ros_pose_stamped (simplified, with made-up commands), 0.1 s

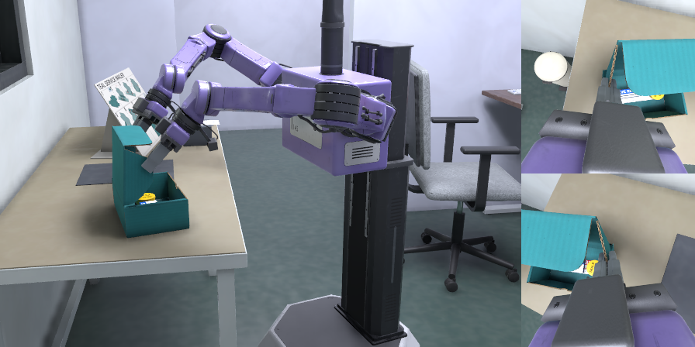R 593 -137 178, 64 17 -75, 27 -96 1, 6. L 596 115 179, 65 -17 -74, -27 -96 -2, 2. Base. Camera 854 1447 585, -36 -88 -31, -92 38 -2
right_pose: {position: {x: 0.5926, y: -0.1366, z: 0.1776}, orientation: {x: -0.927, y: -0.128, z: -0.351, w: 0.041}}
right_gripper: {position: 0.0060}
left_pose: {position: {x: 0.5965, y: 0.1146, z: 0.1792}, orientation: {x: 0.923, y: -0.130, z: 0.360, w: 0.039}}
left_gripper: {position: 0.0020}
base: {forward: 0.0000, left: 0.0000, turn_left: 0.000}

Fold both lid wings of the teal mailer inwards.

right_pose: {position: {x: 0.5914, y: -0.1212, z: 0.1743}, orientation: {x: -0.932, y: 0.005, z: -0.362, w: 0.001}}
right_gripper: {position: 0.0000}
left_pose: {position: {x: 0.5932, y: 0.0982, z: 0.1740}, orientation: {x: 0.931, y: -0.005, z: 0.364, w: 0.000}}
left_gripper: {position: 0.0000}
